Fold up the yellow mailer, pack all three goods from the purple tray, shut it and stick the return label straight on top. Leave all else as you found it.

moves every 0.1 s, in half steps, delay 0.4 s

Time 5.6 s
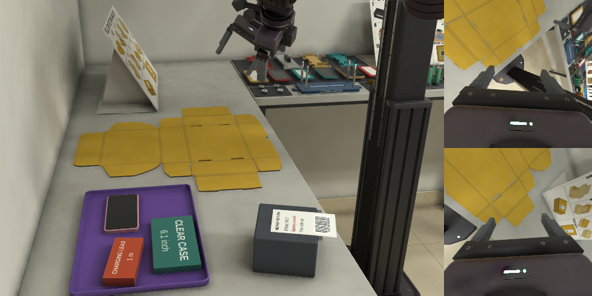C524 R510608632456590499416460537100e535519712 L529591555500590544553462576100e587530480

R546536517504494463500 L540576470467540506500e496516512
R535518512503496473500 L545540484485522503500
R521506505 L531516493
R508502501500500497500
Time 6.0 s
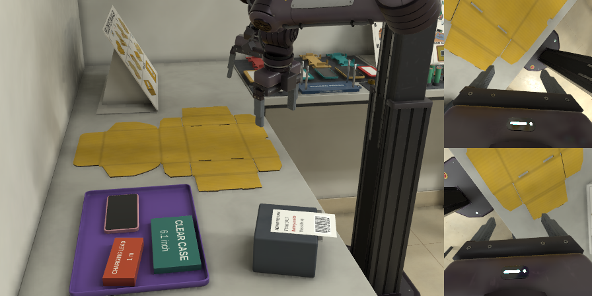C524 R521622639490599498404490525100e535522710 L534619547503600508581493558100e579536484

hold
hold
hold
hold
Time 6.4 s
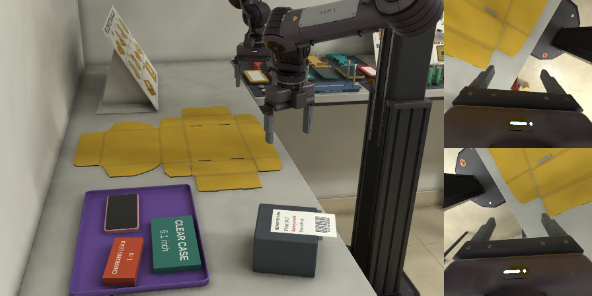C524 R526625640502600499403502523100e534523709 L540625544502600501586498550100e581536484

L503498500
hold
L503498500
hold
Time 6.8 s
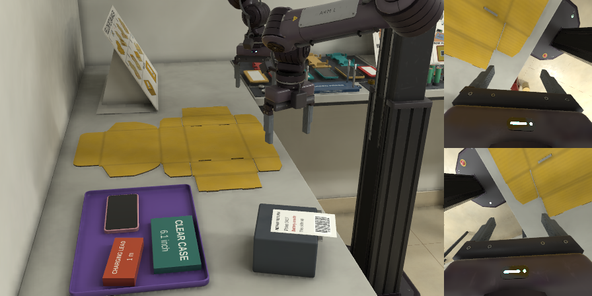C524 R526625640502600499403502523100e534523709 L540625544502600501586498550100e581536484

hold
R502516499 L501516502
R502534499 L501534502
R501554502 L500556500
R500568503 L500570500
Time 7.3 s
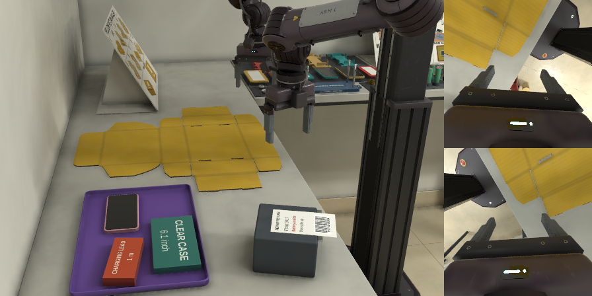C524 R526625640502600499403502523100e533523709 L540624545502600501586498551100e581536484

R501564502 L501564502
R500550500 L501552502
R502536499 L500538500
R502526499 L503526500
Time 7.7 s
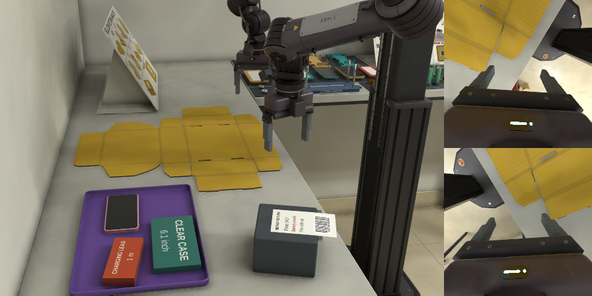C524 R526634640502600499403502523100e534527706 L540634545502600501586498551100e582539487

R502518499 L501516502
R503510500 L501510502
R503506500 L501506502
hold
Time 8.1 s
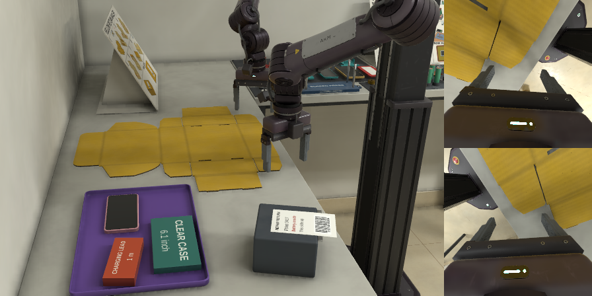C524 R525645640502600499403502523100e534531703 L539645545502600501586498550100e581541489

hold
R503500500 L501500502
R503496498 L502496503
R504496492 L501496509
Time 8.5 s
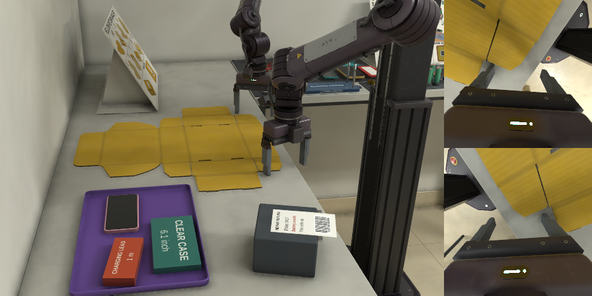C524 R526646640501600499403501523100e534532702 L540646545501600501586499551100e582542490

R505498489 L502498513
R505500489 L502500513
R504502488 L501502512
R503502483 L500502514500502500500
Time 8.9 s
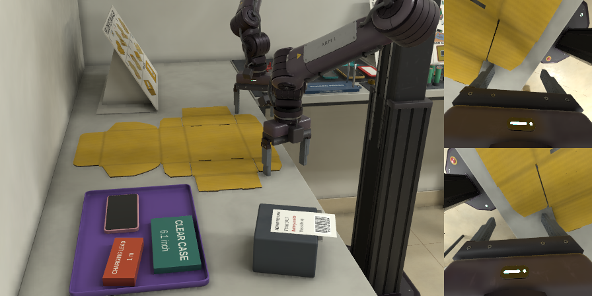C524 R526646640501600499403501523100e534532702 L539646545501600501586498551100e581542490

R504502478 L499502520
R504496478 L499498520
R505488479e488498494 L499490520
R504474478496494498500 L499476523504504499500
